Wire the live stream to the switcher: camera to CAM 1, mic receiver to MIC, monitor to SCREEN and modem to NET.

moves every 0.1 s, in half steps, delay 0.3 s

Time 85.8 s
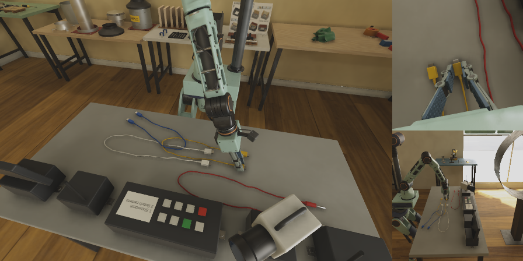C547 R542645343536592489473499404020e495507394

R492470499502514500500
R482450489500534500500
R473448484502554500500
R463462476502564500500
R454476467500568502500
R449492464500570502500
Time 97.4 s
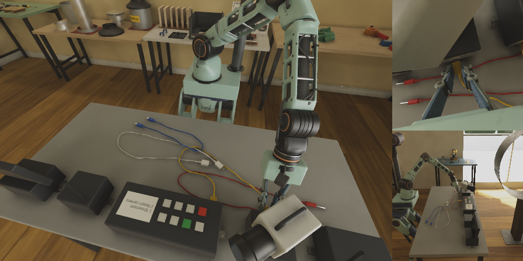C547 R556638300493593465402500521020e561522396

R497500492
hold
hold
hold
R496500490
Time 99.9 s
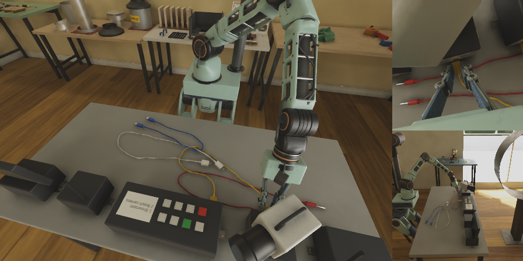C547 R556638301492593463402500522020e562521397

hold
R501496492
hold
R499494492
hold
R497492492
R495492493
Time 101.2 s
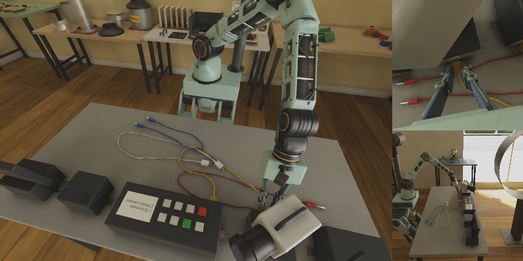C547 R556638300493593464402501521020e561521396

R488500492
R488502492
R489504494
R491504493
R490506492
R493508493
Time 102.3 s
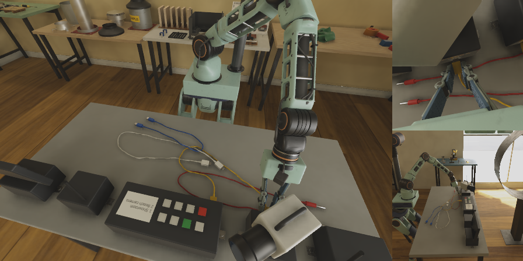C547 R556638301493592462402501521020e561521397

R501506492
R501504494
R501500494
R499498494
R499496494500500502500
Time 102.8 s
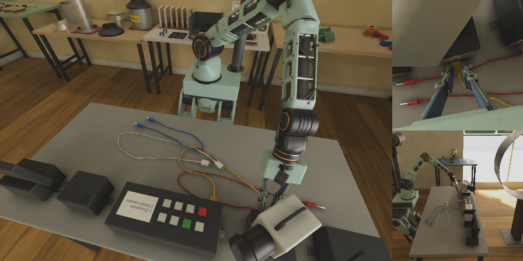C547 R556638301492592463402500522020e562521397

hold
R499496492
hold
R497494492
R499494492
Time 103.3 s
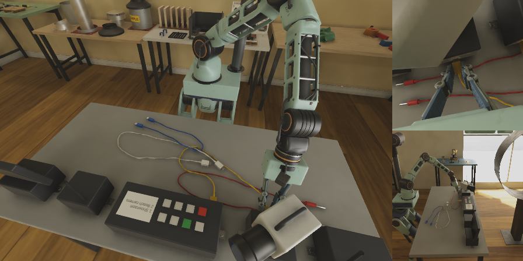C547 R556638301491593464402499522020e562521397

R499492492496500501500
R497490492
R495488493
R494486491
R492484491
R490484492
R490488492
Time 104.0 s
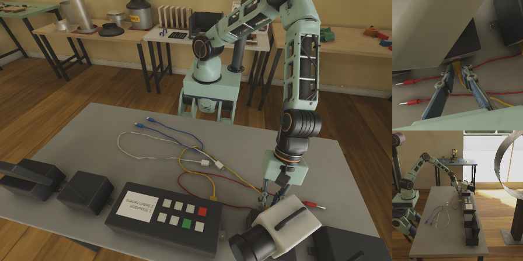C547 R556638300492593465402499521020e562521397

R492492489496502501500
R494494487498502500500
R494496487498502500500
R493498485498502500500
R493498483498502500500
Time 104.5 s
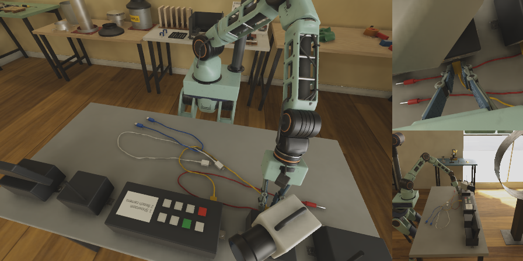C547 R556638300492594466402500521020e561521396

R493498483498502500500
R493498481498502500500
R492498479
R492500477498500500500
R492498477
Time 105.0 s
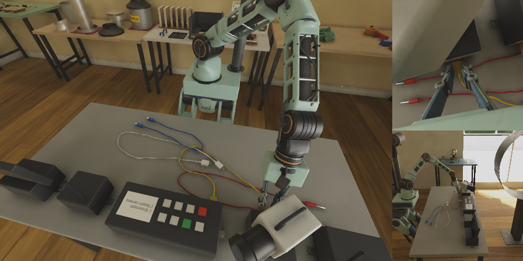C547 R556637300493595469402500522020e560522394

R492498477496502501500
R492498477496502501500
R492498477498502500500
R492498477498502500500
R492496477498502500500
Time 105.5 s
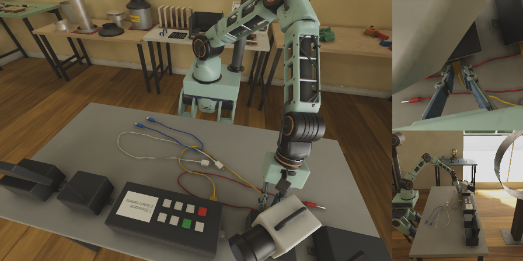C547 R556637300494596472402500521020e559523393

R492496477498502500500
R493496481498502500500
R495496493
R495496497
R496496499500502500500
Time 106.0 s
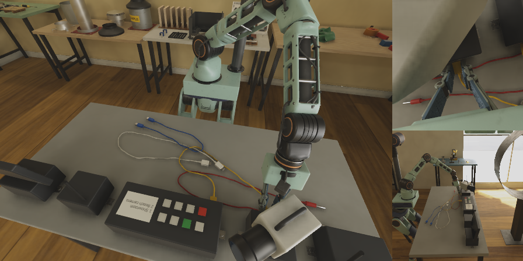C547 R555637299494596472402501522020e559523392

R495496497496502501500
R497498492492500499500
R496498489
R496498487494502499500
R495498483
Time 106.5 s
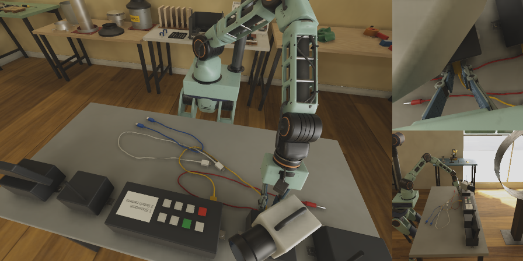C547 R555637299495595470402502522020e558522393

R495498481
R494498479496502501500
R494498479496500501500
R494498477496500501500
R492498477496502503500
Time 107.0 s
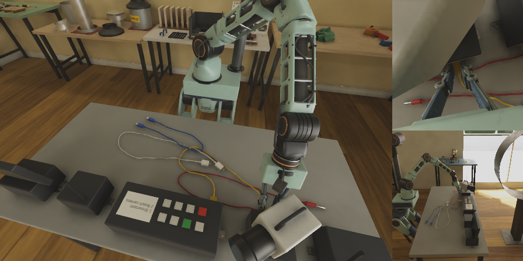C547 R555637299496595469402503522020e558522392

R492496477496502503500
R492496477498502500500
R500502498500500500500
hold
hold
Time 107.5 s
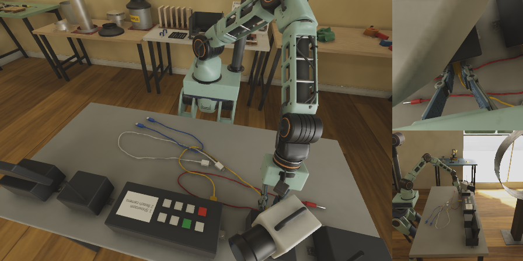C547 R555637299496595470402502521020e558523392

hold
hold
R500502498
R500502500
hold
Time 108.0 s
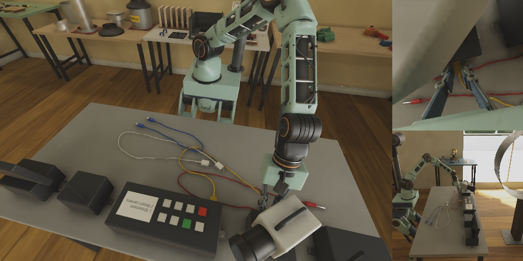C547 R555637298496596471402502521020e557522392

hold
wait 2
R500504502
hold
hold
R500504502502500500512
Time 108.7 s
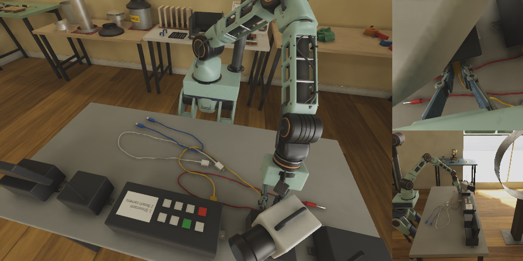C547 R555637298496596471402502521020e558522392

hold
hold
hold
hold
hold
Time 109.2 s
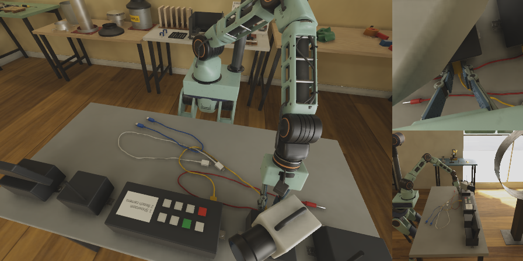C547 R555638299496596471402502521027e557522392

R501486506
R505462517
R509444539500500502500
R515440564501500504500
R517450572
R514466560
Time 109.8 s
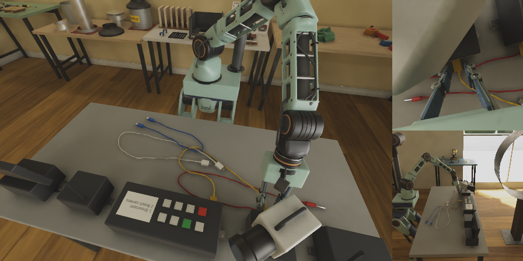C547 R555634300496596471402502521032e557520394

R508484537502500502500
hold
R500500502
hold
hold
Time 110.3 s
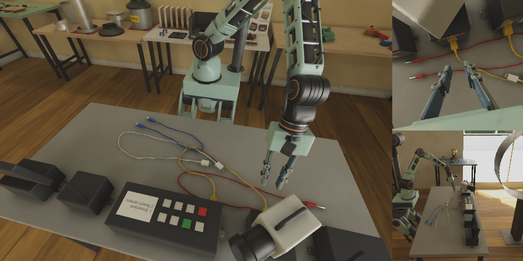C547 R559623316494596471402501521032e558508409

R500500500
hold
R500498500
hold
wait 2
B498502500
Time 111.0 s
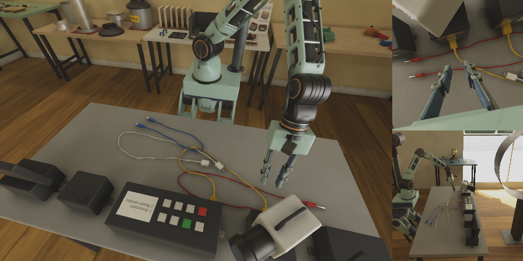C547 R559623316494596472402500521032e558508409

B494506500
R502498500 B490510500
B491509500
hold
hold
hold
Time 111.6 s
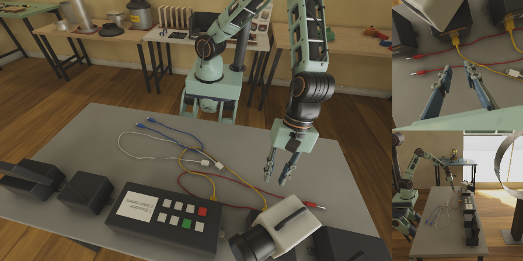C547 R563622318494596472402500521032e561508411

hold
hold
R513502496500486500512
R527506491498468500500
R536510488496452501500
R542512487496440499500
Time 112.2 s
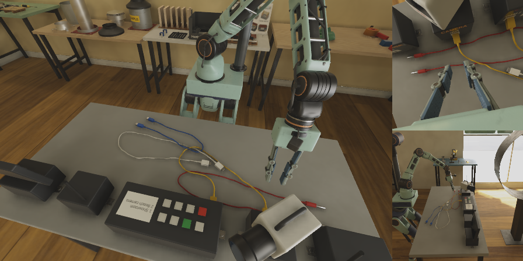C547 R563622318494596472402500521032e562508412

R548512484495432497500
R550514483495430497500
R550516483497428496500
R550518481497426496500
R545520480497428496500
